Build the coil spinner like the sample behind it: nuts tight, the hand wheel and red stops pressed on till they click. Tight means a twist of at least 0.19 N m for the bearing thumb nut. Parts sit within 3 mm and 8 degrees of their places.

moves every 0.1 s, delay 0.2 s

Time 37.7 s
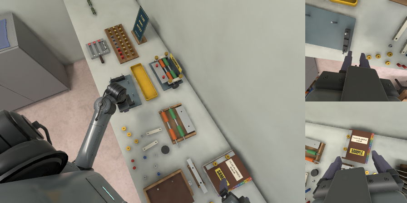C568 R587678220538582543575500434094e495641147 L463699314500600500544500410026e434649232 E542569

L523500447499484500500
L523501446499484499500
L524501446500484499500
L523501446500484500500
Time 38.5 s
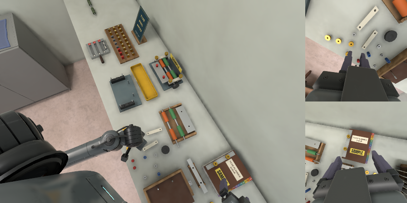C568 R587678220538582543575500434094e495641147 L483699267500600500580500440026e398641239 E542569

L511523473499494500500
L505524486
L502520495
L501513499500500499500
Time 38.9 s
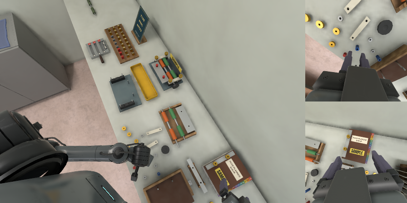C568 R587678220538582543575500434094e495641147 L490707252499600500586501450026e399644254 E542569

L500506500
L500502501
hold
hold
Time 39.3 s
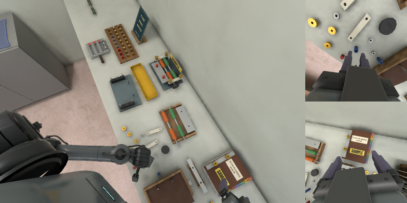C568 R587678220538582543575500434094e495641147 L490711251500600500586500450026e400644256 E542569

hold
L500506500
L500513501
L501520501
L501523501
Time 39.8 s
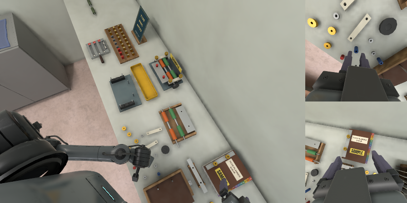C568 R587678220538582543575500434094e495641147 L490713251500600500586500450026e400644256 E542569

L501518500
L500512500
L499506500
L500502500
